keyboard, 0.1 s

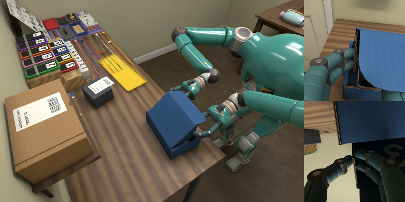R 69 632 566, -87 21 -44, 44 -6 -90, 1, tips 0 -10 145, 12 8 147, -12 9 147. L 158 626 393, -83 33 -45, -50 -6 86, 0, tips 0 8 145, 12 -6 146, -12 -6 146. Base. Camera 739, -1 75 66, 100 2 0

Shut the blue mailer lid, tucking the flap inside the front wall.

R> z6 thumb 0 -1 0 index 0 2 0 middle 0 2 0
